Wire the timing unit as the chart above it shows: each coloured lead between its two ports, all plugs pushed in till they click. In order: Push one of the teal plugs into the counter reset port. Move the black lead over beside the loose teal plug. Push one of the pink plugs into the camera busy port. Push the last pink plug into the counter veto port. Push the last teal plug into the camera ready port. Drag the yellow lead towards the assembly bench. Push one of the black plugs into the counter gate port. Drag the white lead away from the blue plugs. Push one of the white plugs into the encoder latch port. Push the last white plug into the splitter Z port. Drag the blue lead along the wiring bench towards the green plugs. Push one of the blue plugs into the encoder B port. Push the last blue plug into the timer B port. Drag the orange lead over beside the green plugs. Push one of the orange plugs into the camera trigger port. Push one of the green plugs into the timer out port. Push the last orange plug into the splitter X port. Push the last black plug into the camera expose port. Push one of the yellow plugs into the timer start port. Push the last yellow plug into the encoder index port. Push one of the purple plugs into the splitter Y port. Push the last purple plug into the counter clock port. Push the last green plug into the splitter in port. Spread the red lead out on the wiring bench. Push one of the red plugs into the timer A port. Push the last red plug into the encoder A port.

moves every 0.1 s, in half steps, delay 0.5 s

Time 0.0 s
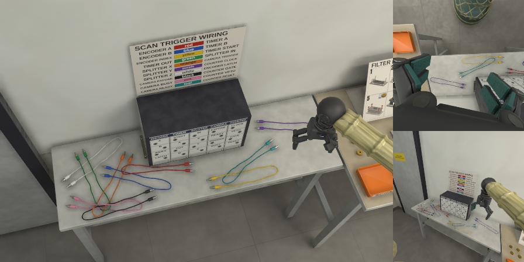C560 R613837429499600500400499510112e696794342

hold
R500498500
R500492500e500492500
R498486499e500484500
R498480499e500478500
R498472499e500472500
R500466500e500466500
R500460500e500462500
R498454499e498460499
R498450499e496458499
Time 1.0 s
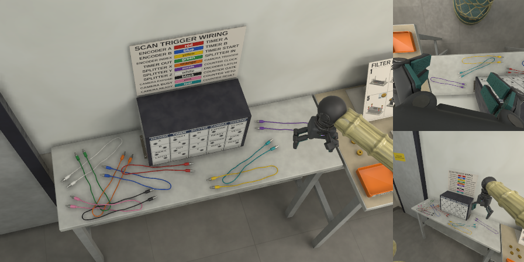C560 R613835428499600500400499510112e695791342

R500454500e498458499
R500460500e500460500
R500462500e500460500
R500462500e500460500
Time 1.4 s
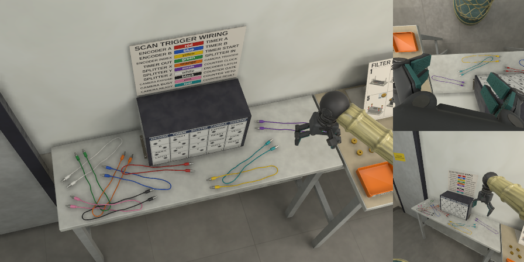C560 R613828429499600500400499510112e695785342

R498460499e500460500
R498458499e500460500
R500460500e500460500
R500460500e500460500
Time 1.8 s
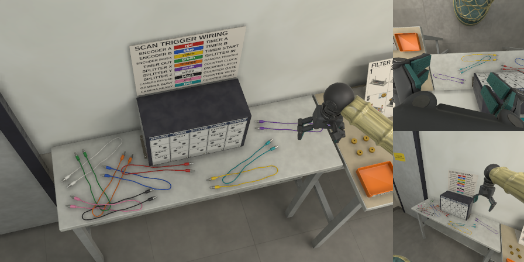C560 R613817428499600500400499510112e695774342

R498460499e500460500
R498458499e500460500
R500460500e500460500
R500460500e500460500
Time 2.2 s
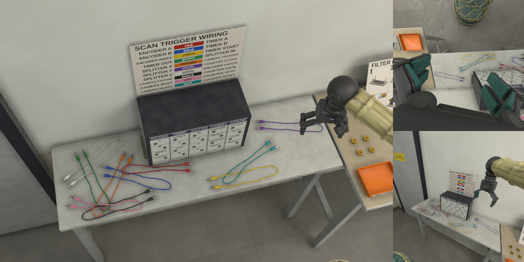C560 R613809428499600500400499510112e695767342

R498462499e500460500
R498462499e500460500
R500458500e500460500
R500458500e500460500
